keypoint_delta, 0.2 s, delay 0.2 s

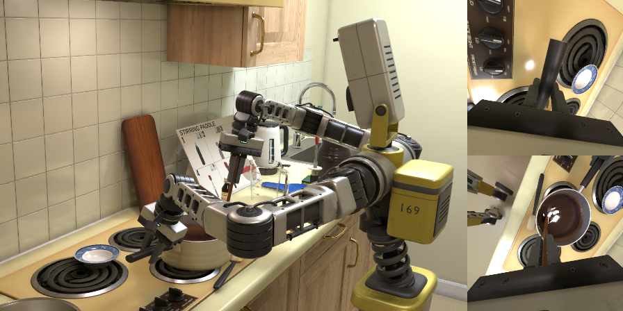R 17 432 1430, -17 98 -7, -96 -18 -19, 9. L -186 581 1246, -37 91 19, -77 -41 49, 23. Base. Camera 673, 1 25 97, 100 -4 0

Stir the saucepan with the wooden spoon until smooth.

R470504527477498514495500517 L500500500503503497495498503 B500500500
